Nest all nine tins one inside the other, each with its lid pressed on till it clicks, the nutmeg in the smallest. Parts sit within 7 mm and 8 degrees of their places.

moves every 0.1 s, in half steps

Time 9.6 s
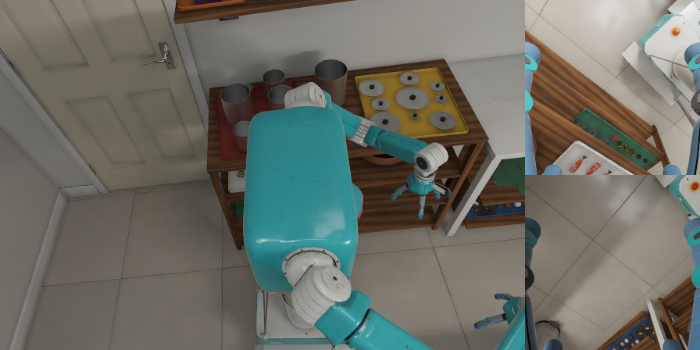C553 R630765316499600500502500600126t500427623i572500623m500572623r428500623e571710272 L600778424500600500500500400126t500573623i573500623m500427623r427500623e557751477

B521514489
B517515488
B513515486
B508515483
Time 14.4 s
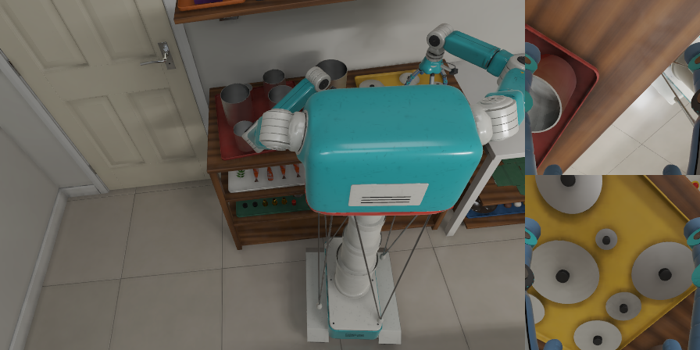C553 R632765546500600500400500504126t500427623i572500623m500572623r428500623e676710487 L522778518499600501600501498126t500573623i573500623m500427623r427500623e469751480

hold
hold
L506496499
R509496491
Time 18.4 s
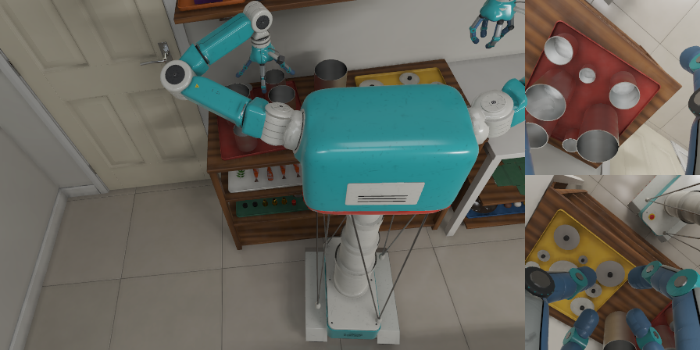C553 R642677490500600500400500507037t500475623i525500623m500525623r475500623e694657454 L479704505500600500491500400126t500569623i591500613m500409613r409500613e421674469

L465438486500538500500t500500499i502500497m500498497r498500497e493468466
L465438488500538500500t500499500i503500496m500497496r497500496e495466465
L464438488500538500500t500501500i504500496m500496496r496500496
L463438487498538501500i506500494m500492492r494500494e497476475
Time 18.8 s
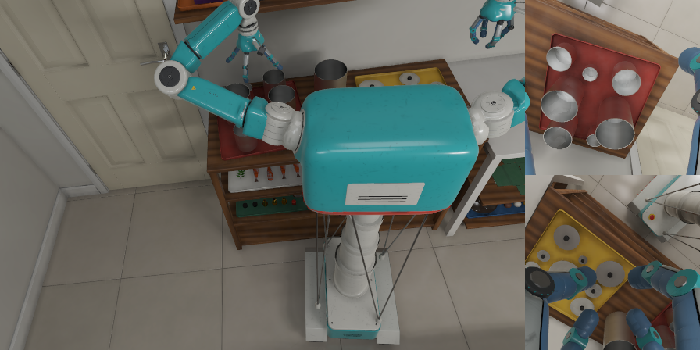C553 R642677490500600500400500507037t500475623i525500623m500525623r475500623e694657454 L471691502501600500463500407126t500569623i590500614m500410614r410500614e420668462

L463438487500538500500i515500485m500485485r485500485e499472474
L465440488500536500500t500499500e501466469
L473448489500530500500t500499500e504460467
L478460491501522502500t500501500i499500501m500501501r501500501e505464469
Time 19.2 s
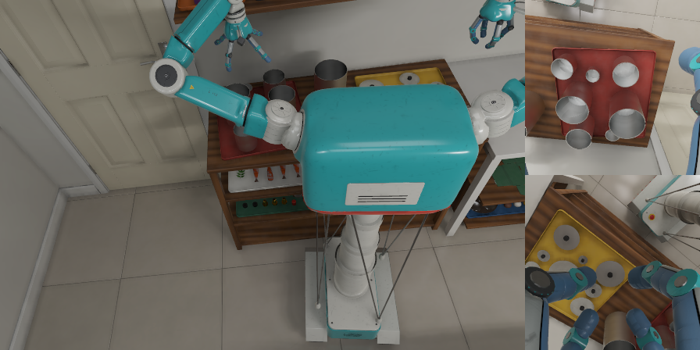C553 R642677490500600500400500507037t500475623i525500623m500525623r475500623e694657454 L464679500501600500442500419126t500568623i601500604m500399604r399500604e420661456

L488478493500512500500t500487504i482500515m500518515r518500515e502480481
L496492497500504500500t500470504i464500523m500536523r536500523
Lt500467502i460500520m500540520r540500520
Lt500515497i509500492m500490491r491500492
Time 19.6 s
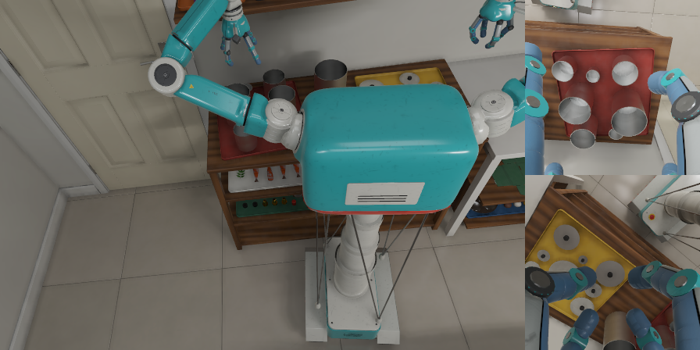C553 R642677490500600500400500507037t500475623i525500623m500525623r475500623e694657454 L463678500501600500439500421094t500541627i567500627m500433627r433500627e420658453

Lt500523496i514500489m500485489r486500489
Lt500522496i511500494m500489494r489500494
R500496496 L499496498t500504497i489500504m500511504r511500504
L499494498t500494499i487500507r513500507
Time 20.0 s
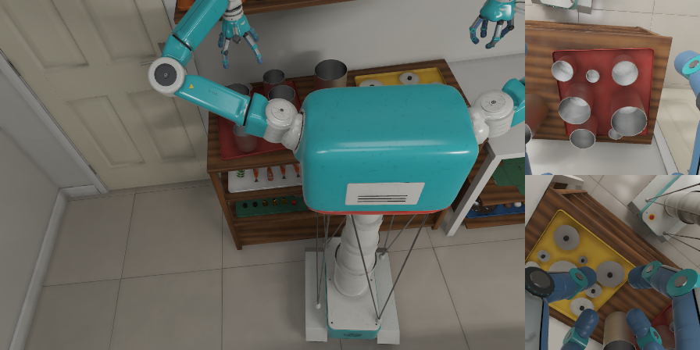C553 R642677489500600500400500507037t500475623i525500623m500525623r475500623e694657454 L463677500500600500439500421126t500565624i577500620m500423620r423500620e420658453

R499496498 Lt500497499i488500504m500512504r512500504
Lt500499500i490500502m500509502r510500502
L501498497t500497500i487500500m500513501r513500500
Lt500494502i486500503m500515503r514500503
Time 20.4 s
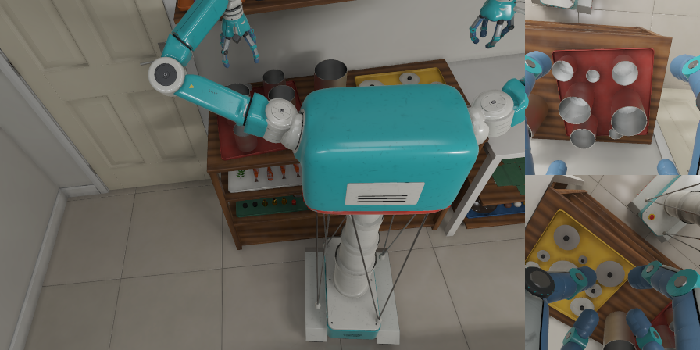C553 R642677489500600500400500507037t500475623i525500623m500525623r475500623e694657454 L463677500500600500439500421110t500560623i562500623m500437623r438500623e420658453

Lt500478502i464500501m500538501r536500501
Lt500503499i498500499m500503499r502500499
Lt500506498m500495498
L499498498t500509498
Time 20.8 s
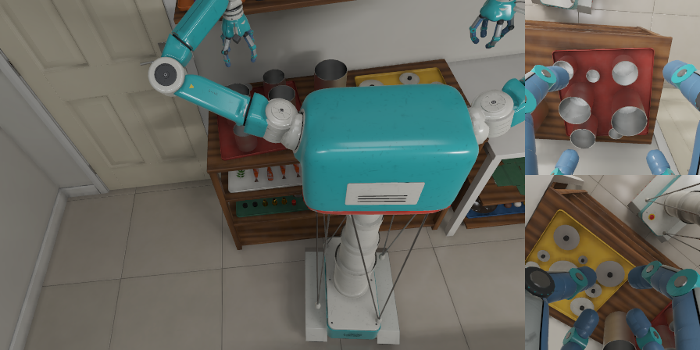C553 R642677489500600500400500507037t500475623i525500623m500525623r475500623e694657454 L463677500500600500439500421098t500558624i553500624m500447624r447500624e420658453

R501500497 L499502498t500502499
R501508497e500516504 L499508498e501506497
R500516500e500526504 L499516498i501500500r499500500e502516499
R500524500e499530503 L500522500e503526501
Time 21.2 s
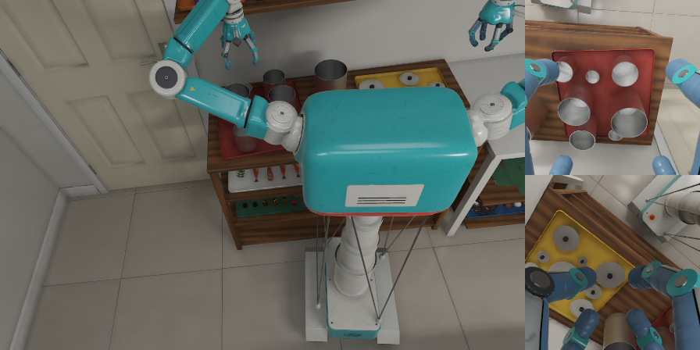C553 R642680489500600500400500507037t500475623i525500623m500525623r475500623e694660454 L463680500500600500439500421103t500558623i558500623m500442623r442500623e420660453

R500530500e500534500 L500530500e501534502
R499538498e500540500 L501538497e500540500
R499544498e502544499 L501544497e499544498
R499548498e504546498 L499548498e499544498
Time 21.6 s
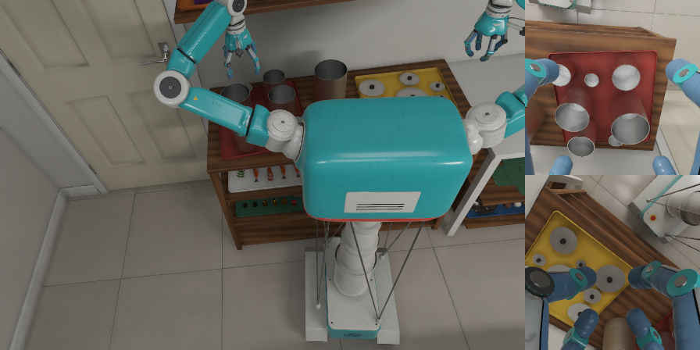C553 R642689489500600500400500507037t500475623i525500623m500525623r475500623e695668454 L463690500501600500439500421103t500558623i558500623m500442623r442500623e420669453

R502546499e504544498 L499546498e499544498
R502544499e502544499 L500544500e499542498
R499540498e500544500 L500540500e500542500
R499542498e501544502 L499542498e500544500
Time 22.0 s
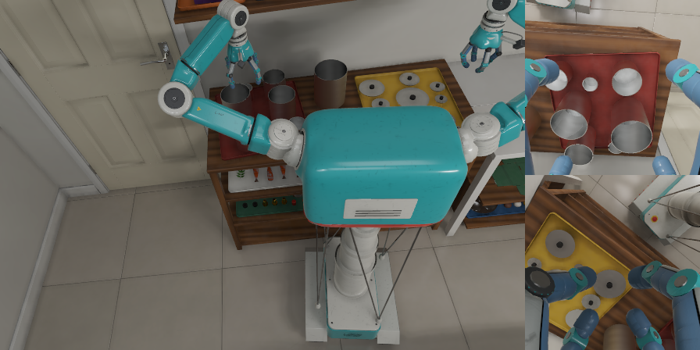C553 R642699489500600500400500507037t500475623i525500623m500525623r475500623e695678454 L463700500500600500439500421103t500558623i558500623m500442623r442500623e420678452

R500538500e501542502 L499540498e501542502
R500538500e500542500 L500538500e501540502
R499540498e500544500 L502540499e501542502
R501542497e501546502 L501542497e500544500
